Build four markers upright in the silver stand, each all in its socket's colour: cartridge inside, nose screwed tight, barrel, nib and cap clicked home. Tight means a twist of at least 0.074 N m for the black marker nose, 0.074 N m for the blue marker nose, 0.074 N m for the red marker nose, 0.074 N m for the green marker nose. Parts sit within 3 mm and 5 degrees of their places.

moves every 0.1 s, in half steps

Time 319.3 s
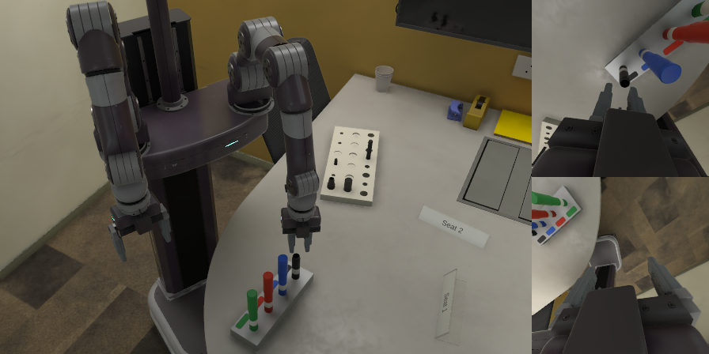C541 R431719444500600500416500446094e418606484 L521760480499600499401499490030e512639506

L572478560500474500500
L582492572500472500500
L581500578502472499500
L579502582502474499500
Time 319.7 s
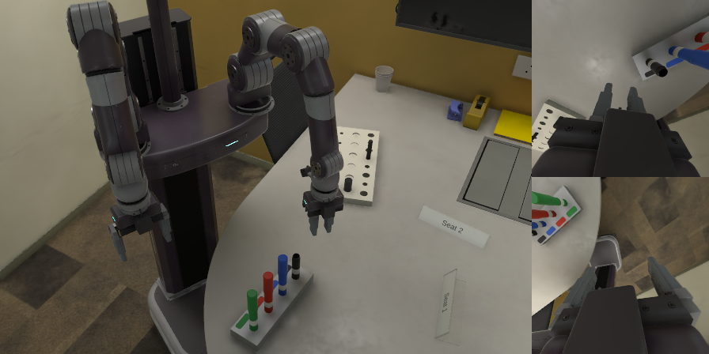C541 R431719445500600500416500446094e418606484 L537757494498600499405498470030e523635515

L576502584502474499500
L575504587502472499500
L572504589503472498500
L569504591503474498500
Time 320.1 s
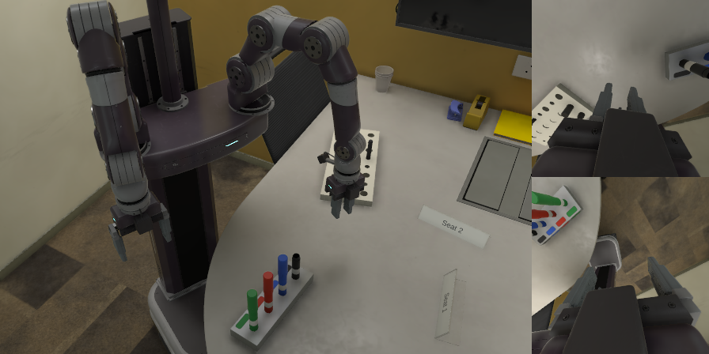C541 R431719445500600500416500446094e418606484 L552758511498600499412498452030e535636527

L565504593502474499500
L560504597502472499500
L557504599502472499500
L555504600503474498500
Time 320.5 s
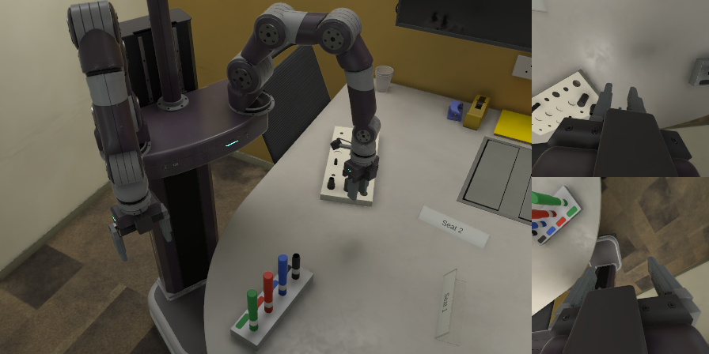C541 R431719445500600500416500446094e418606484 L565759531498600499424498436030e544637541

L551504601503474498500
L545504602502472499500
L544502605502472499500
L540502606503474498500
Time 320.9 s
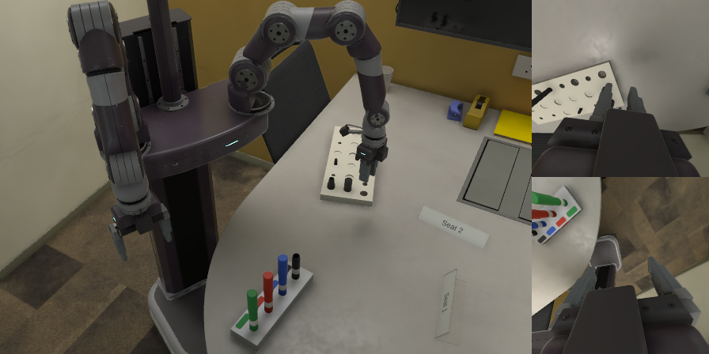C541 R431719445500600500416500446094e419606484 L576760551499600499438498422030e550638556

L537504608503474498500
L530504610502472499500
L529502611502472499500
L524502611502474499500
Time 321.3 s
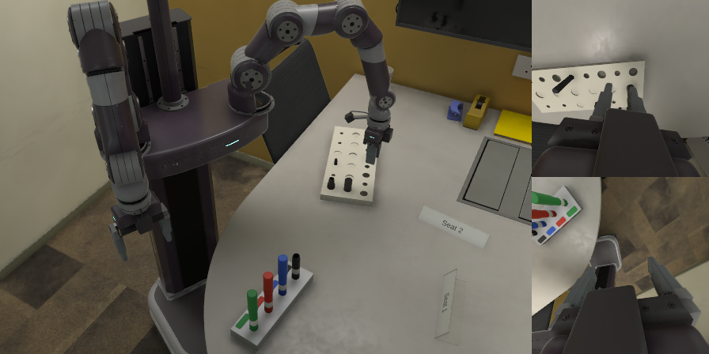C541 R432719445500600500416500446094e419606484 L583761574499600499454499411030e553641571

L522502611503474498500
L516504610504472499500
L512506608503472501500
L508510594502474499500
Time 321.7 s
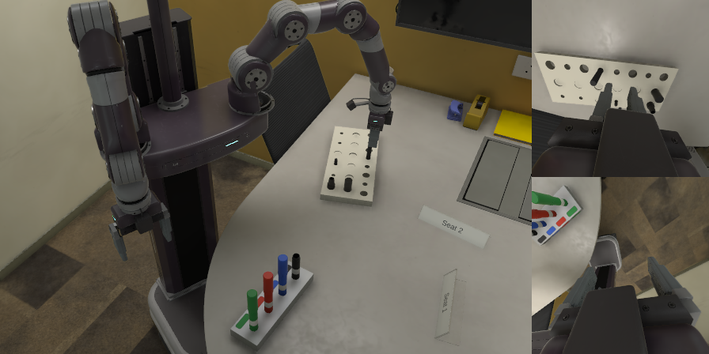C541 R431719445500600500416500446094e419606484 L587762596499600500472500404030e553645585

L505514576502474499500
L504516548502478499500
L502514525502484499500
L498508508
